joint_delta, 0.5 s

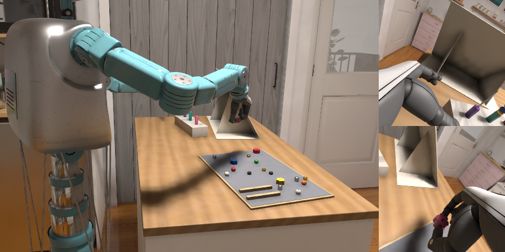R joints 44 63 -36 94 73 -59 10, 523 -361 133, -4 17 -99, 98 22 0, 11, tips 18 28 106, 18 65 108, 7 44 65. L joints 52 15 2 34 78 -67 -6, 635 193 95, -8 -93 -37, -99 4 12, 96, tips 15 12 123, 21 -106 124, 4 -106 125. Torso joints 383. Base. Camera -360 -1256 463, 57 77 -27, 81 -59 2

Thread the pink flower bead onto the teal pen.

R664488531525529312562496t500502499i501496499m500500501 L500500500501500500501500t500500500 B500500500
